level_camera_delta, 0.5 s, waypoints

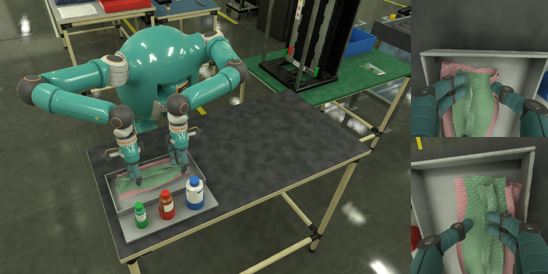R -223 762 663, 8 98 -16, -44 18 88, 21, tips 0 -19 144, 12 20 146, -12 19 146. L -82 762 725, 0 99 -16, 44 -15 -89, 38, tips 0 28 145, 12 -28 146, -12 -28 147. Base. Camera 798, 1 66 76, 100 -1 0

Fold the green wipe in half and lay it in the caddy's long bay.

R497503506501500500500t500499501i500499501m500500500 L498503505500500500499t500500500i500502500m500501500 B500500500
